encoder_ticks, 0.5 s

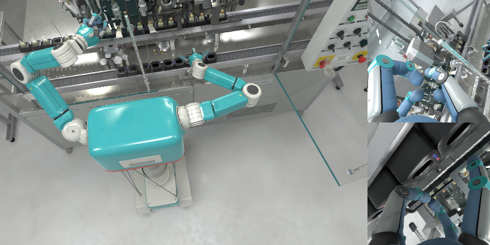R joints 22 80 -24 136 -156 61 -110, 487 -357 1016, 89 1 -46, 46 0 89, 0, tips 0 -6 111, 79 0 120, 0 8 111, -87 0 116. L joints 125 53 -36 108 -102 81 -36, 323 23 1511, 75 -63 -17, -65 -75 -11, 6, tips 0 0 123, 19 0 91, 0 -20 91, -19 0 91. Torso joints 438. Camera -507 -191 2317, 40 -3 -92, -16 -99 -4
2293,2958,1771,3599,275,2745,793,0,0,-6,111,79,0,120,0,8,111,-87,0,116,3468,2652,1642,3281,892,2975,1633,6,0,0,123,19,0,91,0,-20,91,-19,0,91,438

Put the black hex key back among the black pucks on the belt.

2279,2945,1761,3594,248,2739,796,0,0,-2,109,80,0,120,0,4,109,-88,0,116,3468,2652,1642,3281,892,2975,1633,7,0,0,123,20,0,91,0,-20,91,-20,0,91,438
